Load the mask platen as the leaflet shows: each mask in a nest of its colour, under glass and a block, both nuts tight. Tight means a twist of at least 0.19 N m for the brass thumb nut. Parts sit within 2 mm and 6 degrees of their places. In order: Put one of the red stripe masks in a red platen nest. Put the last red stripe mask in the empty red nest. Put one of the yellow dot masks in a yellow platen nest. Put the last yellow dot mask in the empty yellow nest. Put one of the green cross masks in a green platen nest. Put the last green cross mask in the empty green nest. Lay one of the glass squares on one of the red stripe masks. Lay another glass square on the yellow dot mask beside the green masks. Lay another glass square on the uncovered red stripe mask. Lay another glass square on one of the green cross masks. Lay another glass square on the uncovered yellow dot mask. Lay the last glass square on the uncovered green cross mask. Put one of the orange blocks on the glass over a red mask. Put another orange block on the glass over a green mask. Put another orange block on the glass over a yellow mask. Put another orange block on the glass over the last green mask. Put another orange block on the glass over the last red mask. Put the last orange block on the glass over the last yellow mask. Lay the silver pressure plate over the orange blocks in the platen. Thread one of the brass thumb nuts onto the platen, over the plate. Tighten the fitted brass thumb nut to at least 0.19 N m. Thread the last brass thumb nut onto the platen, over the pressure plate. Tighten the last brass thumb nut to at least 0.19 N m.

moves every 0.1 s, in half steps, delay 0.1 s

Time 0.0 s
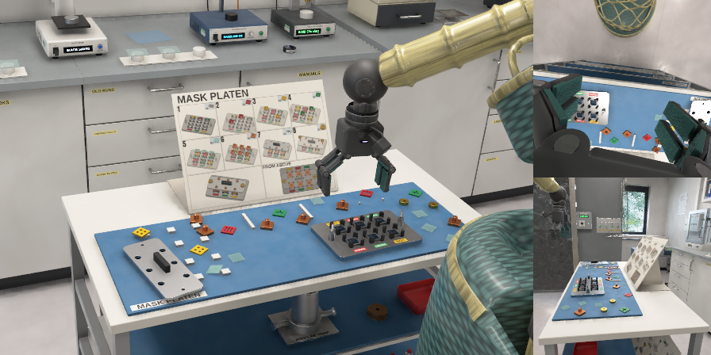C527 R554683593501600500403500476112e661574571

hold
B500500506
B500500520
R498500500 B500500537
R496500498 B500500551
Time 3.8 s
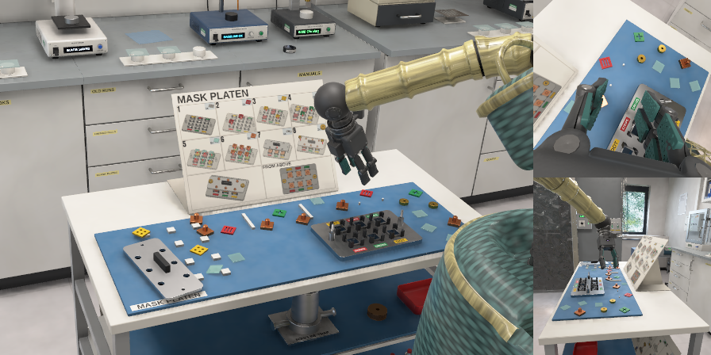C527 R570712672538586534567499425054e656615625

R536538584513450491500e545522509
R531538574514454495500e543522507
R524538559512462497500e539520507
R517534545510470497500e531520508
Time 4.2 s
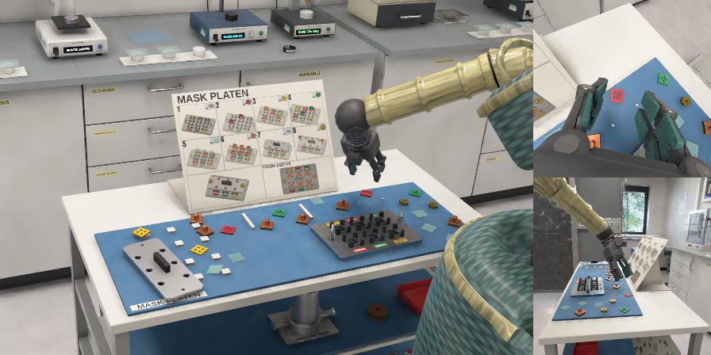C527 R578720691528580554589499455054e665620627

R510532529508480497500e517518509
R505528518e507516508
R501520508
R500512502
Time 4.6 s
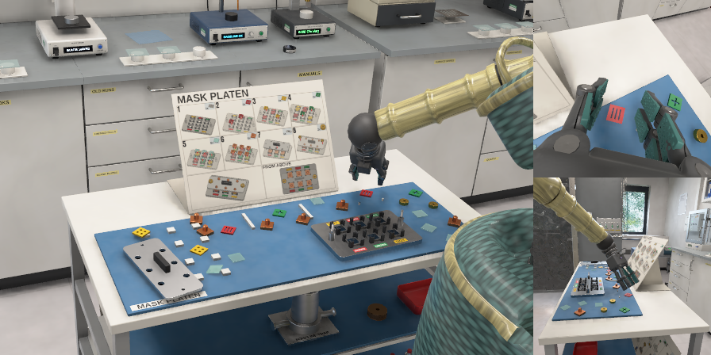C527 R582728699521577561595499468054e669625630

hold
hold
hold
hold
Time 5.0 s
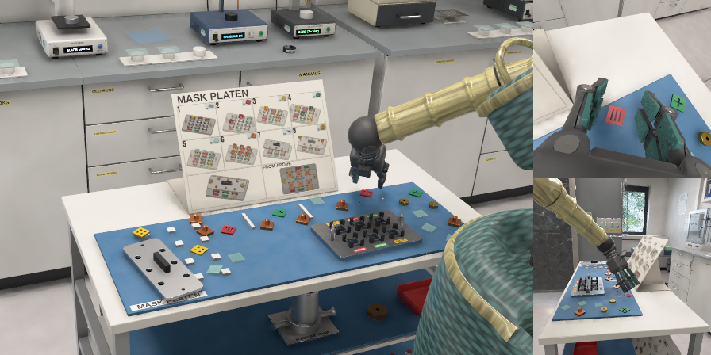C527 R582729699520577561595500468054e669625630

hold
hold
R498498498
R496498498
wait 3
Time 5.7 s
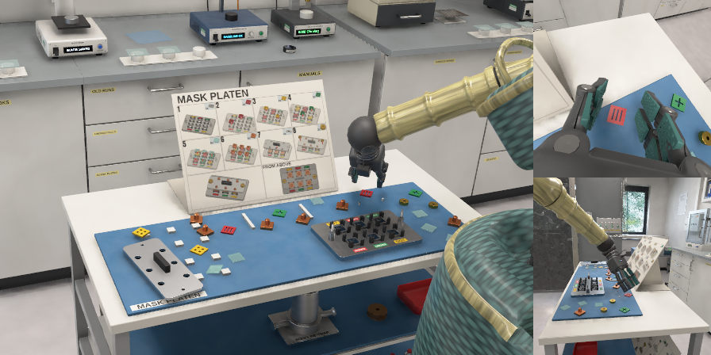C527 R581729699520577561595500468054e669625630

R500514498500500500485
R502526494
R502526496
R500518498
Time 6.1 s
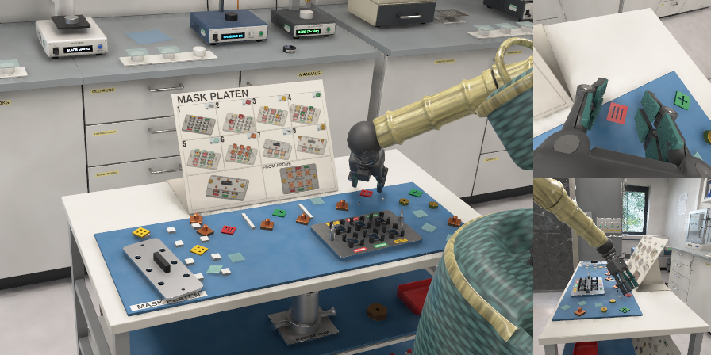C527 R581733698520577561595500468054e668626630

R498512498
R498508498
R500504500
Re506508504
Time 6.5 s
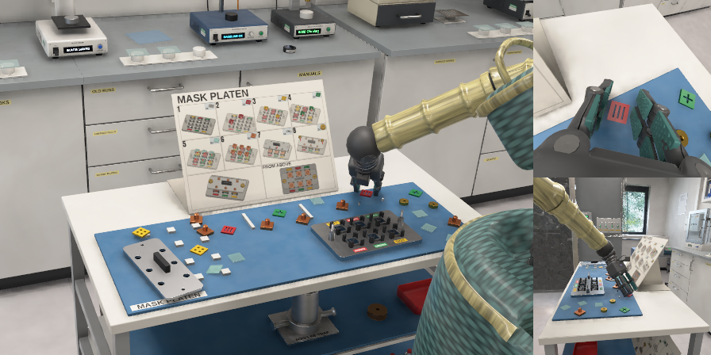C527 R581735698520577561595500469039e667627631

R500500500500500500481
hold
hold
hold
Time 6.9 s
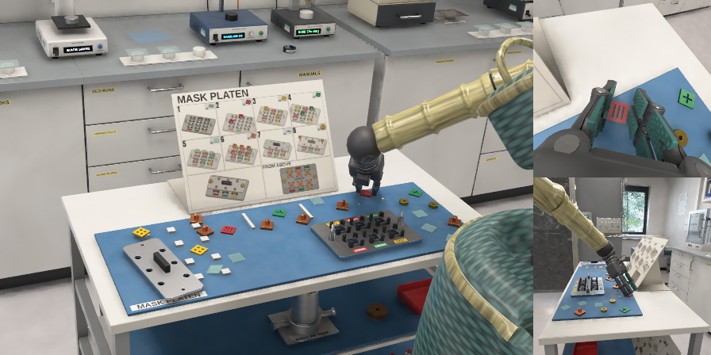C527 R581735698521577561595499468029e668628631

hold
hold
R500484498
R497468492500496500500
R492462470500486500500
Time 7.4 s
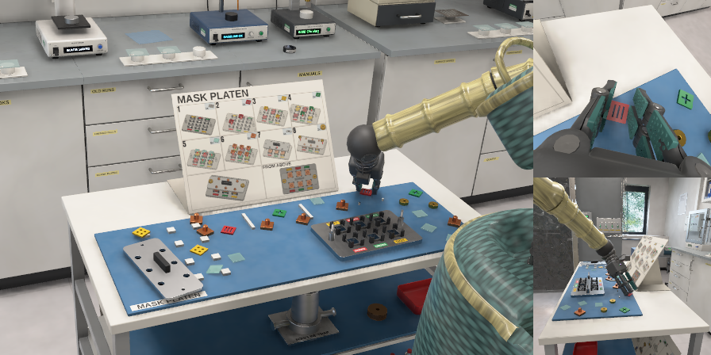C527 R581733698520577561595500469029e668627631

R489466449500476500500e537478483
R484472435500468500500e545480481
R481478427500464500500e545480481
R481482423500464500500e543482481
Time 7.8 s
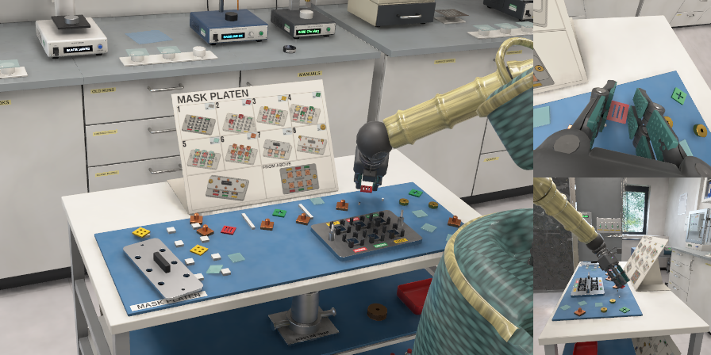C527 R579726687508576564599500488029e675622627

R481482421498464500500e541484481
R482488419498464500500e539490483
R481490421500464500500e537492485
R481494425500466500500e531496488
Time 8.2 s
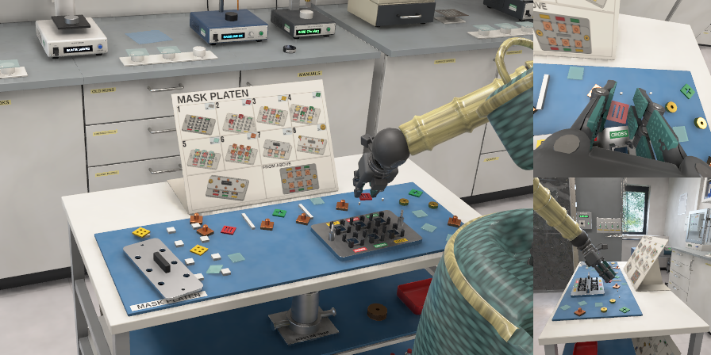C527 R575723669490576564599500515029e683619623

R481494431498468500500e527496490
R484498441498472500500e522500493
R489504451500478500500
R491510462500484500500
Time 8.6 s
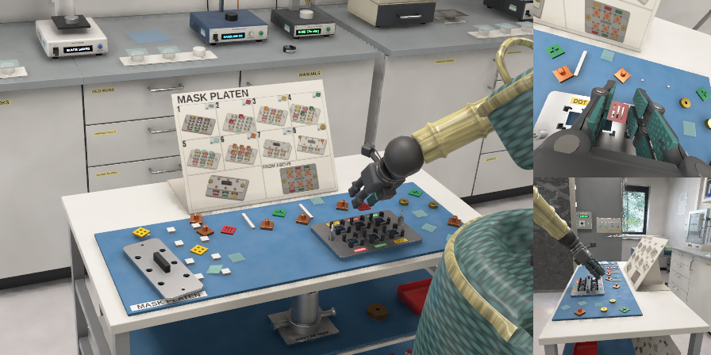C527 R572722655477577560593500537029e689618621

R492512472498490500500
R495512484498494500500
R498510494
hold
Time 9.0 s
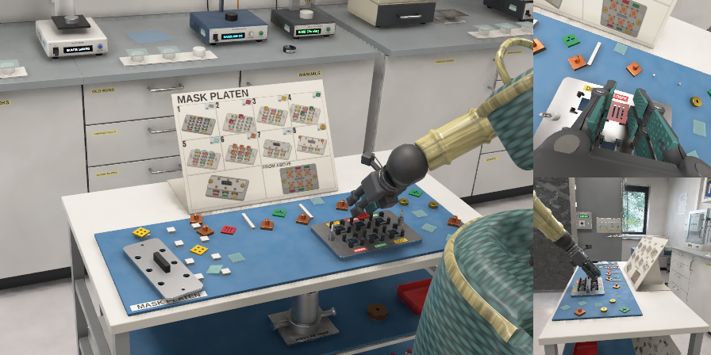C527 R570725650473577558590500543029e690618621

hold
hold
R500502500
R498506502
R498510502
